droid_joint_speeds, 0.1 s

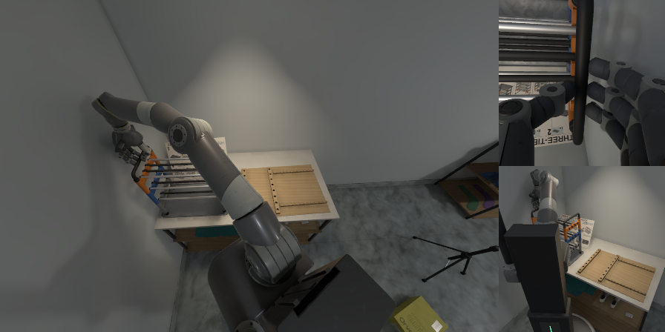R joints -1 62 43 45 -61 92 -56, 781 245 447, 5 11 -99, 52 85 12, 11, tips 0 -19 176, 30 15 177, 0 15 178, -30 15 177. Torso joints 915. Base. Head -35 50. Camera 3 113 1060, 52 -36 -77, -57 -82 0

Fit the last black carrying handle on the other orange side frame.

[0.00, 0.00, 0.00, 0.00, 0.00, 0.00, 0.00, 0.90, 0.000, -0.013, 0.001, 0.000, 0.022, 0.001, 0.000, 0.023, 0.002, 0.000, 0.022, 0.002, 0.000, 0.000, 0.000, 0.00, 0.00, 0.00]
